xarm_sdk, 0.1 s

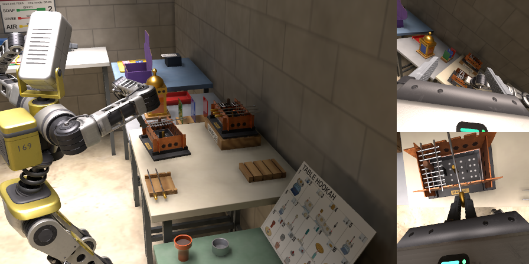R 464 71 969, 39 -8 -92, -20 -98 0, 10. L 253 277 1300, 97 -4 -23, 3 -96 29, 110. Base. Camera -352 -1465 1705, 54 74 -41, 81 -59 -1
right.set_servo_cartesian([463.9, 71.1, 968.6, 179.9, -23.3, -11.5])
right.set_gripper_position(81)
left.set_servo_cartesian([252.8, 277.2, 1299.8, 129.0, -68.3, 50.5])
left.set_gripper_position(850)
base.move(0.0, 0.0, 0.0)

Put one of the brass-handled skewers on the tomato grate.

right.set_servo_cartesian([467.6, 86.3, 957.3, 179.9, -23.4, -14.6])
right.set_gripper_position(2)
left.set_servo_cartesian([252.8, 277.0, 1299.9, 128.9, -68.3, 50.5])
